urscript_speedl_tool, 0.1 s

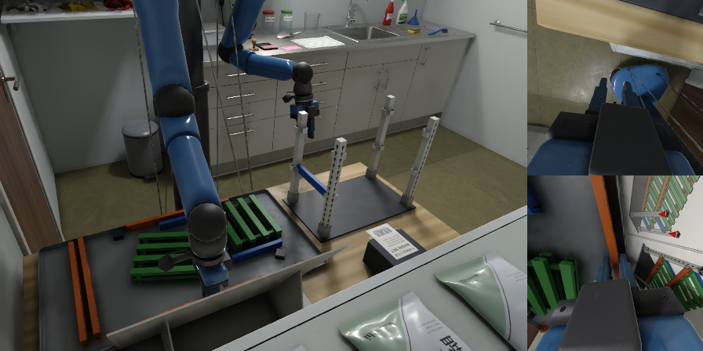R -86 700 539, 0 100 1, 46 1 -89, 18. L 188 615 1185, 16 97 -20, -86 4 -50, 29. Base. Camera 730, 3 56 83, 100 -5 0

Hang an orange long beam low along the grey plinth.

speedl(in_tool([0.000, 0.000, 0.031, -0.02, -0.03, 0.00]), a=5) # right
rq_move(206) # right
speedl(in_tool([0.000, 0.000, 0.000, 0.00, 0.00, 0.00]), a=5) # left
rq_move(175) # left
set_base([0.000, 0.000, 0.00])
